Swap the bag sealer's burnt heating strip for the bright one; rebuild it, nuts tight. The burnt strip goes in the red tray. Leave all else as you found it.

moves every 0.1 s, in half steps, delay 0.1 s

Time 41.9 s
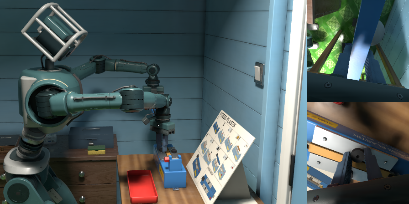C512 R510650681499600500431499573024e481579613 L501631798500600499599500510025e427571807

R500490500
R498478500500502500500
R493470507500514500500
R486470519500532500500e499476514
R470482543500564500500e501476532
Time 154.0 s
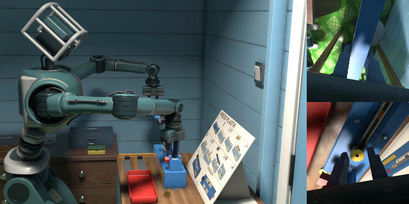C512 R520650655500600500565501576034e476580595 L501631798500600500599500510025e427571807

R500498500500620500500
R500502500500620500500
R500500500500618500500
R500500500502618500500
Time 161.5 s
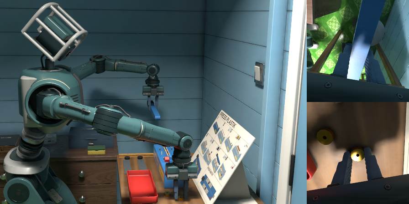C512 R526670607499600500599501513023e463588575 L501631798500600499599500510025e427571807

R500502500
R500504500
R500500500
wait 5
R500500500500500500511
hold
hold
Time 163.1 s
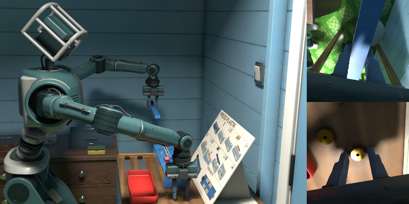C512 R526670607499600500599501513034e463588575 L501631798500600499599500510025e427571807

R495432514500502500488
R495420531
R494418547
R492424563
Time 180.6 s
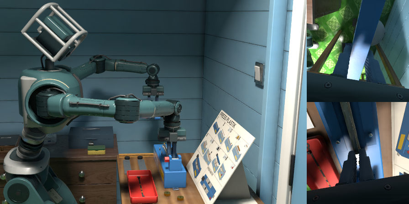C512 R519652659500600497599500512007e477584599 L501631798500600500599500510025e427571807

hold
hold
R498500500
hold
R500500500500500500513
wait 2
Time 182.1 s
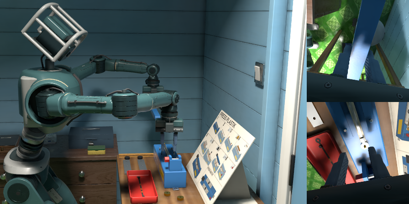C512 R515640655499600497600500495038e475579595 L501631798500600499599500510025e427571807

R470478408502576500500
R477506402502578500500
R485532403502578500500e448508432
R494550408502580500500
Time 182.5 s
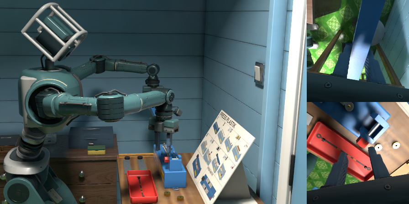C512 R510637636499600499581500442038e465578579 L501631798500600499599500510025e427571807

R503564419500580500500
R508574435500576500500
R514574455500570498500
R517570470500560498500
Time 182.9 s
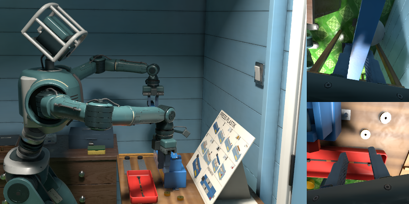C512 R510651619499600500535500406038e457582569 L501631798500600499599500510025e427571807

R517558484500536498500
R513546493500514500500
R508530497500504500500
R502520500
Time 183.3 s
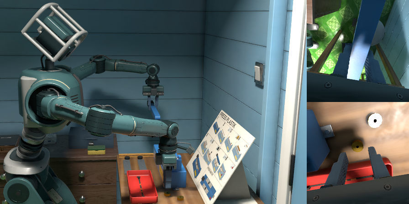C512 R514663616499600500512500401038e458587570 L501631798500600500599500510025e427571807

R500510500
hold
hold
hold
R500510500
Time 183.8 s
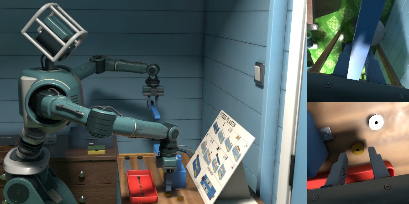C512 R514665616499600500512500401038e458588570 L501631798500600499599500510025e427571807

R500522500
R500526500
R500520500
R500512502
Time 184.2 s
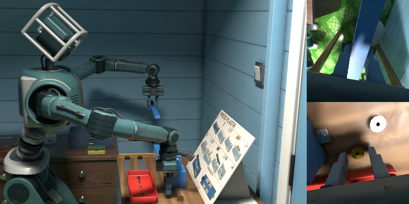C512 R514669616499600500512500401038e459590571 L501631798500600500599500510025e427571807

hold
R500502500
R500500498500500500462
hold
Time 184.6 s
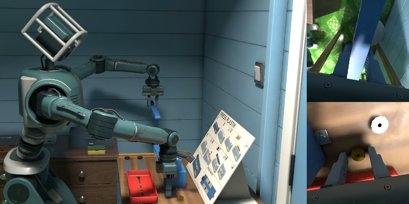C512 R514670617499600500512500401037e459590571 L501631798500600499599500510025e427571807

hold
hold
hold
hold
R500484500
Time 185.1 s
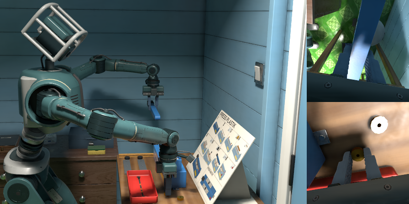C512 R514670617499600500512500401022e459590571 L501631798500600499599500510025e427571807

R498466500
R498440502e495470492
R498418502500494500500
R499402510498464500500
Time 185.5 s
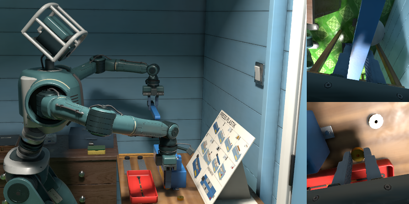C512 R514660617500600500513500401022e458587570 L501631798500600500599500510025e427571807

R498398524498432500500
R500404546498408500500
R500416564500394502500
R499434582500388502500
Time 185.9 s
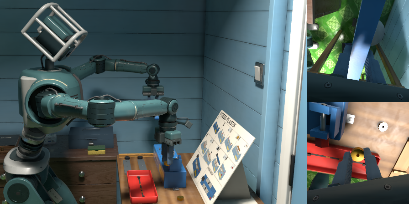C512 R514639624500600499563499422022e459580571 L501631798500600500599500510025e427571807

R500452594500388500500e541474553
R499470604500388500500
R500482608500388500500
R500496610500388500500
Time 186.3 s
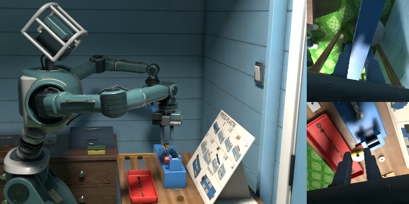C512 R514630645500600499600500495022e468575582 L501631798500600500599500510025e427571807

R500504610500386500500
R500510608500388500500
R500516608500388500500e530506586
R500522606500388500500e524508588
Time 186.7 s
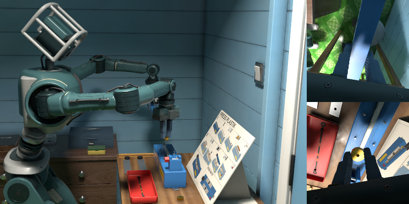C512 R513631669500600500569501572022e477576600 L501631798500600500599500510025e427571807

R500524606500388500500e521512597
R499528604500390500500
R501532598500390500500
R500534588500392500500
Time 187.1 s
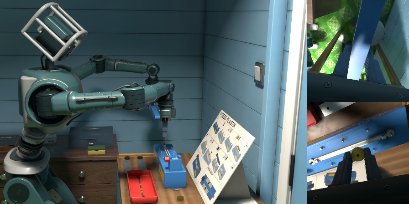C512 R513636690499600499503501600022e482579621 L501631798500600500599500510025e427571807

R501532576500402500500
R501530558500436500500
R502528540500470498500
R500524520
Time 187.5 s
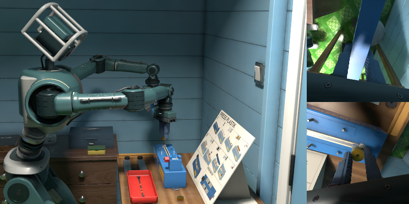C512 R513643707499600499440500580022e481584639 L501631798500600500599500510025e427571807

R501518506
R500508500
hold
R500500500
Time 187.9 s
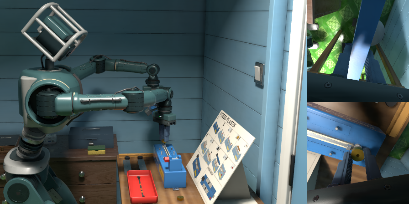C512 R513647709500600499437500577022e480586642 L501631798500600499599500510025e427571807

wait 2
R500500498
R500502498502500502500
R502506498
R502508500
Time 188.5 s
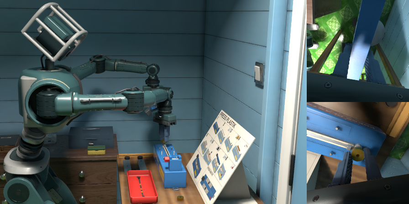C512 R513648709500600499437500577022e481586642 L501631798500600499599500510025e427571807

R500508500
R500508500
R500508500
R500508500
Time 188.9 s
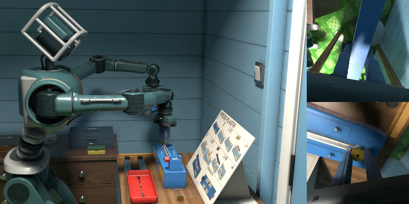C512 R513650709499600500437499577022e480587642 L501631798500600499599500510025e427571807

hold
R500500500
hold
hold
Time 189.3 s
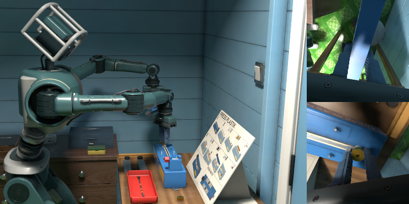C512 R513650709499600500437499577022e480587642 L501631798500600499599500510025e427571807

hold
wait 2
R500500500500550500500
R500502500500600500500
R500502500500616500500
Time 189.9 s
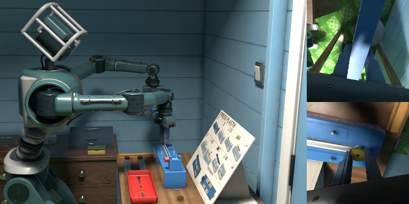C512 R513650709499600500458499591022e480587642 L501631798500600499599500510025e427571807

R500502500500618500500
R500502500500620500500
R500502500500618500500
R500502500500618500500
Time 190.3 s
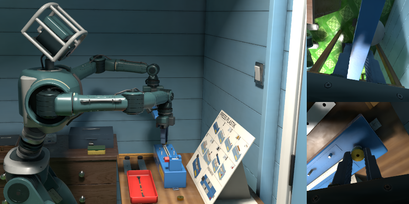C512 R513650709499600500544500590022e480587642 L501631798500600500599500510025e427571807

R500502500500618500500
R500502500500620500500
R500502500500618500500
R500502500500618500500
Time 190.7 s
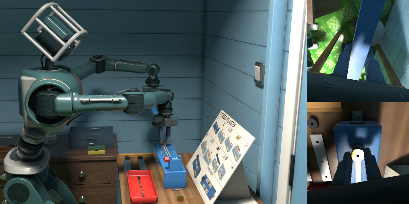C512 R513650709499600500598501522022e480587642 L501631798500600499599500510025e427571807

R500502500500620500500
R500502500500620500500
R500502500500618500500
R500502500500620500500
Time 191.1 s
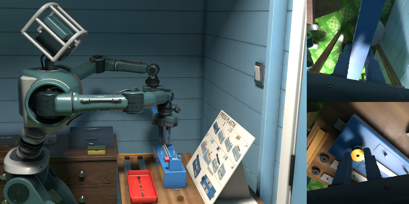C512 R513650709499600500578501437022e480587642 L501631798500600499599500510025e427571807

R500502500500618500500
R500502500500618500500
R500502500500620500500
R500502498500620500500
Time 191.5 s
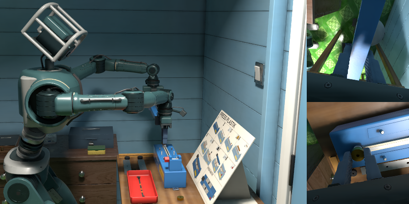C512 R513650709499600500500500400022e480586642 L501631798500600500599500510025e427571807

R500502498500618500500
R500502498500620500500
R500502500500618500500
R500502500500618500500
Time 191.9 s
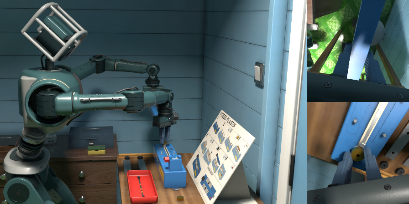C512 R513650709499600500422499437022e480586642 L501631798500600499599500510025e427571807

R500502500500610500500
R500502500500570500500e498490500
hold
R500502500500504500500
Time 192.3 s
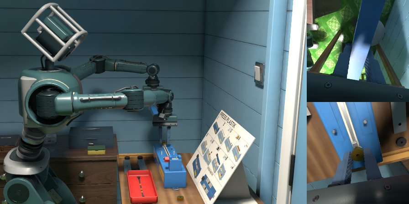C512 R513650709499600500400499495022e480585642 L501631798500600500599500510025e427571807

hold
hold
R500502500500450500511
R500502500500400500500
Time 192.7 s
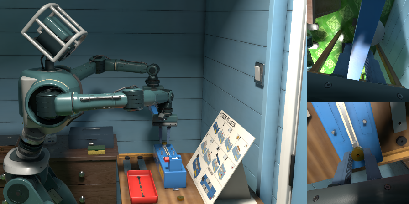C512 R513650709499600500400499493022e480584642 L501631798500600499599500510025e427572807

R500500500500380500500
R500498500500380500500
R500500500500380500500
R500500500500382500500
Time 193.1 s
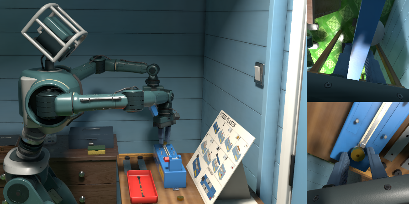C512 R513650709499600500442499418033e480585642 L501631798500600499599500510025e427572807

R500500500500382500500
R500498500500380500500
R500498500500380500500
R500500500500382500500
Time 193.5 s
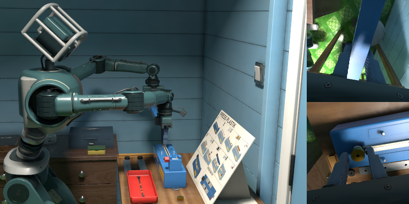C512 R513650709499600500528500404033e480586642 L501631798500600499599500510025e427572807

R500500498500382500500
R500500498500382500500
R500500500500382500500
R500500500500380502500
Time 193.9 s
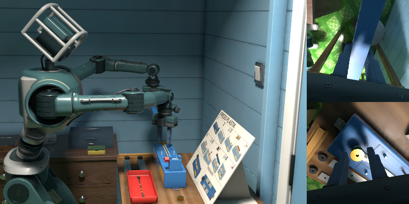C512 R513650709499600500592501461033e480587642 L501631798500600499599500510025e427572807

R500500500500380502500
R500500500500380500500
R500500500500382500500
R500500500500382500500
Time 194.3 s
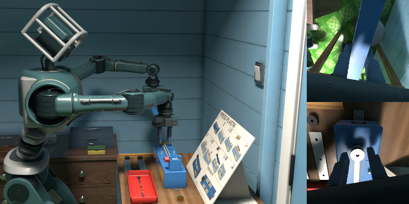C512 R513650709499600500593501538033e480587642 L501631798500600499599500510025e427572807

R500500500500382500500
R500500500500380500500
R500500500500380500500
R500500500500380500500
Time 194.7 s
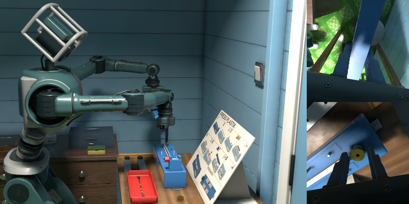C512 R513650709499600500518500598033e480588642 L501631798500600499599500510025e427572807

R500500500500380500500
R498498500500398502467
R498498500500482500500
R500500500500570500500
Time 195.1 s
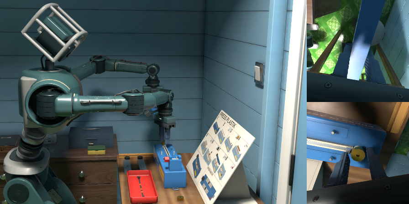C512 R513650709499600500447499585031e480588642 L501631798500600499599500510025e427572807

R500500500500610500500
R500500500500620500500
R500500500500618500500
R500500500500620500500
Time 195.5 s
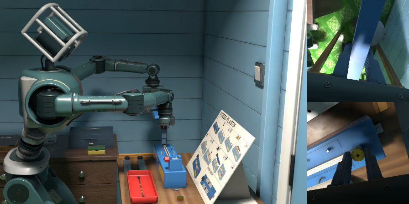C512 R513650709499600500523500597024e480588642 L501631798500600500599500510025e427572807

R500500500500618500500
R500500500500618500500
R500500500500620500500
R500500500500620500500
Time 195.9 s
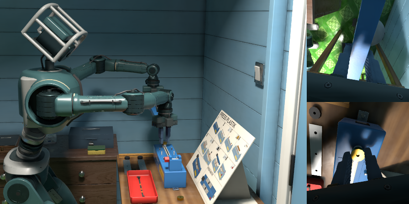C512 R513650709499600500590501543024e480588642 L501631798500600500599500510025e427572807

R500500500500620500500
R500500500500620500500e500490500
R500500500500618500500
R500500500500620500500
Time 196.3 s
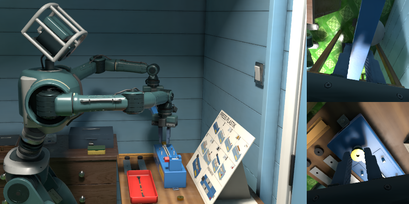C512 R513650709499600500590501456024e480587642 L501631798500600499599500510025e427571807

R500500500500618500500
R500500500500618500500
R500500500500618500500
R500500500500620500500
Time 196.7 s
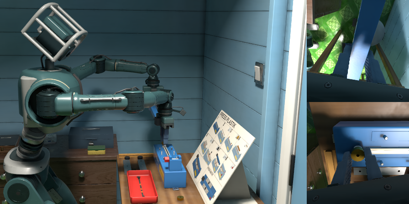C512 R513650709499600500523500403024e480586642 L501631798500600500599500510025e427571807

R500500500500620500500
R500500500500620500500
R500500500500618500500
R500500500500620500500
